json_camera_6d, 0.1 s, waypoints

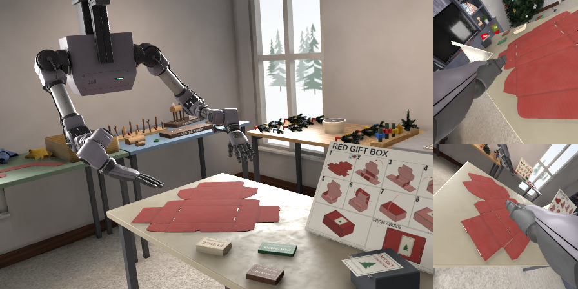R -299 187 1519, 18 95 26, 94 -25 24, 30, tips 55 104 74, 30 144 97, 5 153 102, -20 145 98, -44 123 85. L 89 79 1829, 10 99 13, -23 -11 97, 30, tips 56 -104 74, 30 -144 97, 5 -153 102, -20 -145 97, -44 -119 89. Base. Camera 1366, -9 -97 -23
{"right": {"position": [-0.299, 0.187, 1.519], "rotation": [-0.295, -0.197, 0.935, 0.938, -0.248, 0.244], "gripper": 0.030, "thumb": [0.055, 0.104, 0.074], "index": [0.030, 0.144, 0.097], "middle": [0.005, 0.153, 0.102], "ring": [-0.020, 0.145, 0.098], "little": [-0.044, 0.123, 0.085]}, "left": {"position": [0.089, 0.079, 1.829], "rotation": [-0.968, 0.132, -0.213, -0.228, -0.107, 0.968], "gripper": 0.030, "thumb": [0.056, -0.104, 0.074], "index": [0.030, -0.144, 0.097], "middle": [0.005, -0.153, 0.102], "ring": [-0.020, -0.145, 0.097], "little": [-0.044, -0.119, 0.089]}, "base": [0.000, 0.000, 0.000]}

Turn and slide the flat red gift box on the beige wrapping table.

{"right": {"position": [-0.296, 0.225, 1.529], "rotation": [-0.296, -0.197, 0.935, 0.938, -0.246, 0.245], "gripper": 0.030, "thumb": [0.056, 0.104, 0.074], "index": [0.030, 0.143, 0.097], "middle": [0.005, 0.153, 0.102], "ring": [-0.020, 0.145, 0.098], "little": [-0.044, 0.123, 0.085]}, "left": {"position": [0.092, 0.118, 1.838], "rotation": [-0.970, 0.131, -0.207, -0.221, -0.101, 0.970], "gripper": 0.030, "thumb": [0.057, -0.103, 0.074], "index": [0.030, -0.143, 0.097], "middle": [0.005, -0.153, 0.102], "ring": [-0.020, -0.144, 0.098], "little": [-0.044, -0.122, 0.085]}, "base": [0.000, 0.000, 0.000]}
